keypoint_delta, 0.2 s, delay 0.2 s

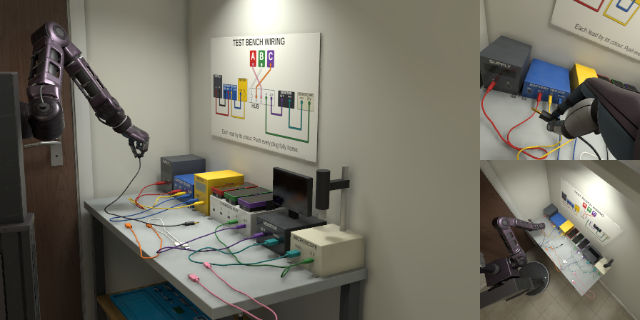R -338 332 1826, -6 95 30, 98 0 19, 1, tips 13 29 105, 15 47 107, 5 38 54, -8 36 48, -18 35 43. Base. Camera 523, 0 19 98, 100 0 0

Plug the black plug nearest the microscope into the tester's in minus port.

R501500499504500501495500499t502513496i501488496m500499500r500500500l500500500 B540499500
